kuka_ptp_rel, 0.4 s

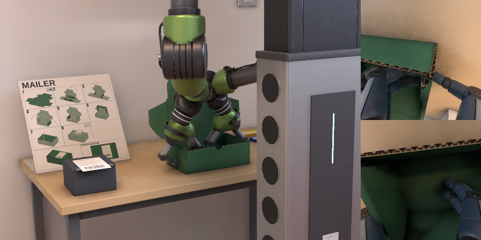R joints -39 2 73 -27 -100 -48, 365 -49 16, -1 5 -100, 4 100 5, 94, tips 0 -61 143, 12 54 147, -12 47 146. L joints -32 -16 91 -31 -78 -48, 357 100 21, 25 -24 -94, 8 97 -23, 14, tips 0 25 127, 12 -7 125, -12 -5 125. Torso joints 780. Base. Camera -1144 843 492, 88 -43 -20, -44 -90 -3

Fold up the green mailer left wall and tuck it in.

R: GRIP(79.3)
L: PTP_REL {A1 -0.18, A2 0.53, A3 -1.59, A4 -0.83, A5 0.27, A6 0.68}
L: GRIP(0.0)
L: SET_thumb({thumb_x 0.0, thumb_y -2.1, thumb_z -0.6})
L: SET_index({index_x 0.0, index_y 4.6, index_z -1.1})
L: SET_middle({middle_x 0.0, middle_y 3.4, middle_z -1.6})
